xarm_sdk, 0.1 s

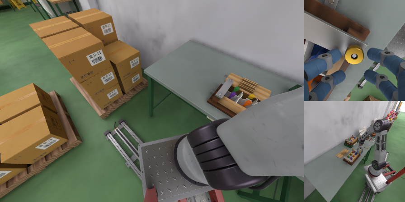R 341 -384 99, 6 11 -99, -90 44 0, 37, tips 18 -26 147, 18 27 147, -18 22 146, -18 -22 146. Base. Camera 292 175 519, 54 -12 -83, -21 -98 0
arm.set_servo_cartesian([341.1, -383.6, 98.7, -179.7, 6.9, -116.3])
arm.set_gripper_position(248)
arm.move_thumb(18.1, -26.3, 146.6)
arm.move_index(18.4, 26.5, 146.6)
arm.move_middle(-18.4, 22.3, 145.8)
arm.move_ring(-18.4, -22.2, 145.7)
base.move(0.0, 0.0, 0.0)

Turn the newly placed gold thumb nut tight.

arm.set_servo_cartesian([333.2, -381.7, 98.5, -179.8, 6.9, -87.7])
arm.set_gripper_position(237)
arm.move_thumb(18.1, -26.1, 146.5)
arm.move_index(18.4, 25.6, 146.7)
arm.move_middle(-18.4, 24.9, 146.7)
arm.move_ring(-18.4, -25.0, 146.4)
